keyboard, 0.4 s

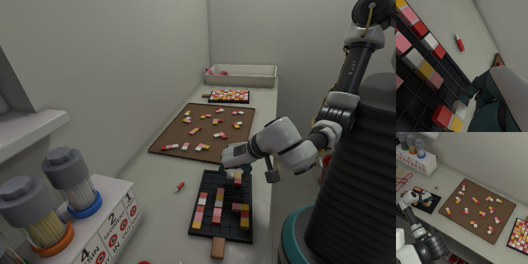R 81 475 488, 4 95 31, -98 -2 18, 27, tips 15 17 124, 15 74 126, 7 45 63, -10 43 56, -22 42 51. Base. Camera 526, -4 53 85, 100 7 0

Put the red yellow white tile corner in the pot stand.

> f2 w1 x15
